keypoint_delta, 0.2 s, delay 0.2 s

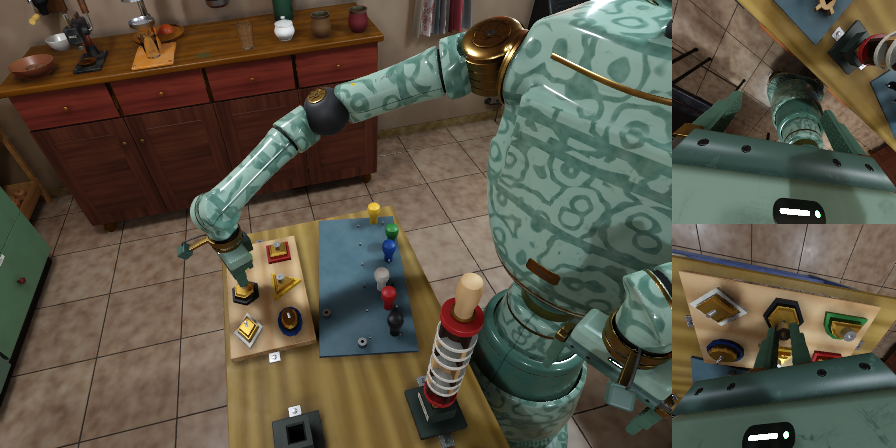R -261 729 574, 0 100 0, -58 0 81, 17. L 325 590 242, -3 100 -2, -63 0 78, 110. Base. Camera 810, -4 70 71, 100 6 0

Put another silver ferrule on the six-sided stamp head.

R501509499489500515509500487 L500500500 B500500500
